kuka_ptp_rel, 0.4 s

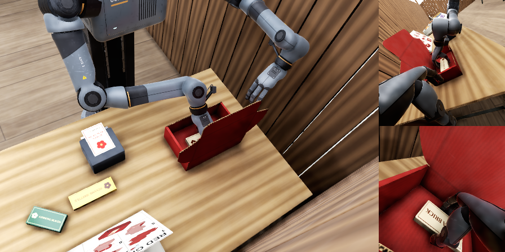R joints 37 12 -67 90 2 -83 80, 523 84 20, 0 0 -100, 100 -6 0, 57, tips 17 9 124, 27 83 125, 6 82 125, -16 81 121. L joints 13 62 -5 104 96 -84 -57, 502 337 136, -1 1 -100, -21 98 1, 87, tips 17 5 124, 28 -98 125, 6 -99 124, -17 -99 121. Torso joints 657. Base. Camera 891 -428 1055, -36 40 -84, 56 81 14

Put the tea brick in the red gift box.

R: PTP_REL {A1 1.68, A2 0.66, A3 3.85, A4 7.21, A5 1.92, A6 -7.38, A7 -3.82}
R: GRIP(79.6)
R: SET_thumb({thumb_x -0.1, thumb_y -14.3, thumb_z 0.1})
R: SET_index({index_x 1.3, index_y 14.3, index_z 0.1})
R: SET_middle({middle_x 0.0, middle_y 14.4, middle_z 0.1})
R: SET_ring({ring_x -1.3, ring_y 14.7, ring_z 0.1})
L: GRIP(87.6)
